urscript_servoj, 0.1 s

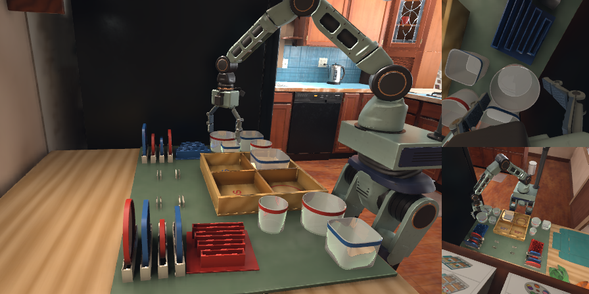R joints 33 45 -8 88 8 47 -83, 471 -344 77, 0 0 -100, 65 -76 0, 129. Torso joints 422. Base. Camera 718 786 408, -20 -93 -32, -98 19 4
servoj([0.5684, 0.7835, -0.1367, 1.5349, 0.1315, 0.8279, -1.4564])
rq_move(17)
set_torso([0.422])
set_base([0.000, 0.000, 0.0000])

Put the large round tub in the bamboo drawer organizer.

rq_move(52)
